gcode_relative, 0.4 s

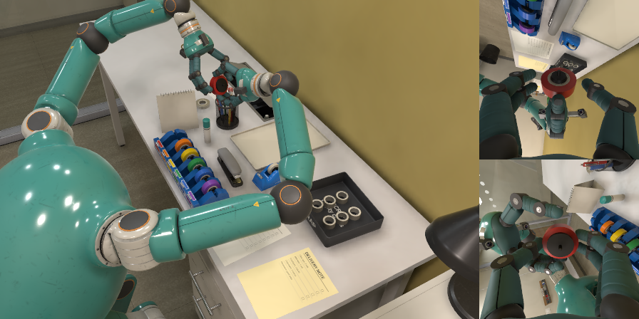R 536 28 298, -12 91 -39, 2 -39 -92, 46, tips 0 -31 145, 12 32 146, -12 32 146. L 535 40 299, 5 -64 -76, 99 11 -3, 70, tips 0 44 145, 12 -43 147, -12 -43 147. Base. Camera -111 -808 985, 48 56 -68, 76 -65 0

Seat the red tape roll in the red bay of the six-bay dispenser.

T1 G91 G1 X0.0 Y0.0 Z0.0 A-0.3 B-0.3 C0.0 S31.0
T2 G91 G1 X-0.5 Y-1.0 Z1.6 A13.3 B1.4 C0.3 S54.6
T2 M100 (thumb) 0.0 -5.8 0.2
T2 M100 (index) 0.0 3.9 0.0
T2 M100 (middle) 0.0 3.6 0.0
